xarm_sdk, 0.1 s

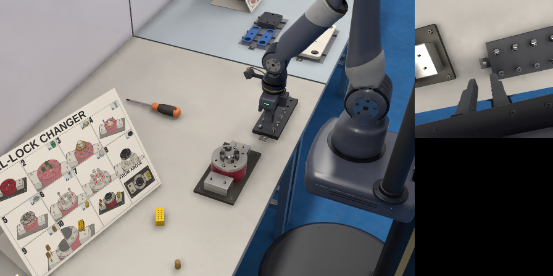R 318 18 76, 1 1 -100, 4 -100 -1, 24. Base. Camera 5 1190 1069, 30 -69 -66, -91 -40 0
arm.set_servo_cartesian([317.8, 18.4, 75.7, -179.5, -0.8, 2.3])
arm.set_gripper_position(182)
base.move(0.0, 0.0, 0.0)

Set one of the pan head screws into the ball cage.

arm.set_servo_cartesian([309.2, -10.3, 58.5, -180.0, 0.0, -0.3])
